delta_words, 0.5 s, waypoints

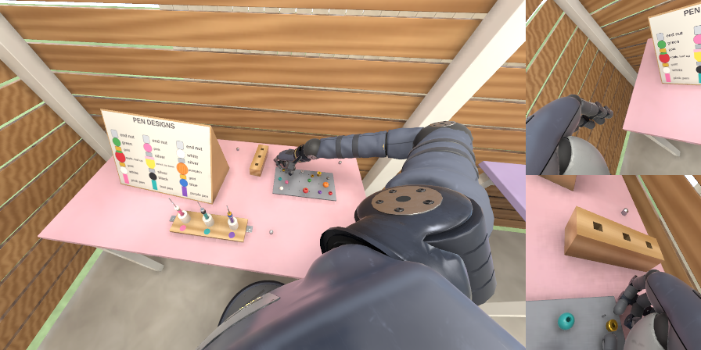R 95 620 513, 0 100 0, -70 0 71, 13, tips 17 27 107, 18 67 108, 7 44 74, -10 40 66, -21 39 59. L -514 183 53, 0 100 0, 56 0 -83, 96, tips 15 12 123, 21 -106 124, 4 -106 125, -13 -107 122, -28 -104 102. Base. Head -34 52. Camera 625, 0 79 62, 100 0 0

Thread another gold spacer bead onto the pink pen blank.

R right 0 close 9t500505500i500491500m500500500r500500500l501500499 L right 0 B500500500
